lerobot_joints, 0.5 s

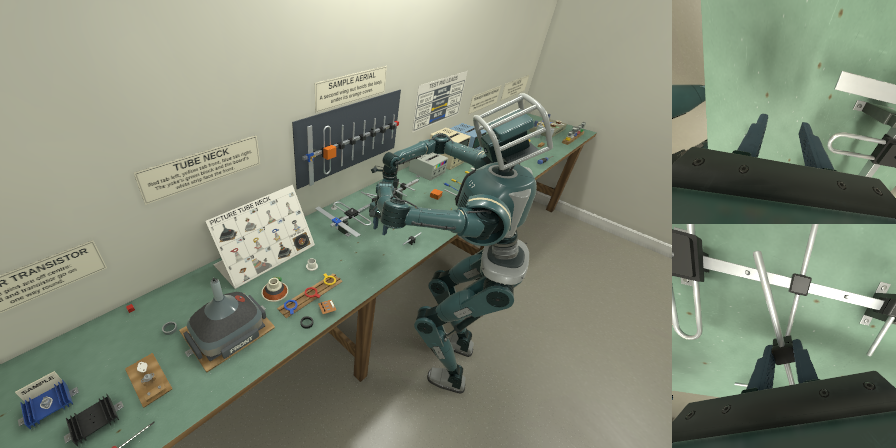R joints 90 29 -92 90 -90 88 -123, 492 -108 142, -1 0 -100, 6 -100 0, 25. L joints 102 33 -111 104 -84 73 -44, 442 118 125, 1 -1 -100, 93 -38 1, 44. Torso joints 350. Base. Camera 63 1354 1113, 35 -72 -60, -90 -44 1
{"right_j1.pos": 89.6, "right_j2.pos": 28.7, "right_j3.pos": -92.1, "right_j4.pos": 89.6, "right_j5.pos": -89.7, "right_j6.pos": 88.1, "right_j7.pos": -122.7, "right_grip.pos": 23, "left_j1.pos": 102.2, "left_j2.pos": 32.6, "left_j3.pos": -111.1, "left_j4.pos": 104.0, "left_j5.pos": -83.5, "left_j6.pos": 73.1, "left_j7.pos": -43.6, "left_grip.pos": 40, "t1.pos": 350.1, "forward.pos": 0.0, "left.pos": 0.0, "turn_left.pos": 0.0}

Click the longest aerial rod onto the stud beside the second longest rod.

{"right_j1.pos": 87.2, "right_j2.pos": 10.9, "right_j3.pos": -91.9, "right_j4.pos": 54.0, "right_j5.pos": -90.5, "right_j6.pos": 86.2, "right_j7.pos": -115.9, "right_grip.pos": 15, "left_j1.pos": 102.2, "left_j2.pos": 32.5, "left_j3.pos": -111.1, "left_j4.pos": 104.0, "left_j5.pos": -83.5, "left_j6.pos": 73.1, "left_j7.pos": -43.6, "left_grip.pos": 40, "t1.pos": 350.1, "forward.pos": 0.0, "left.pos": -0.1, "turn_left.pos": 0.0}
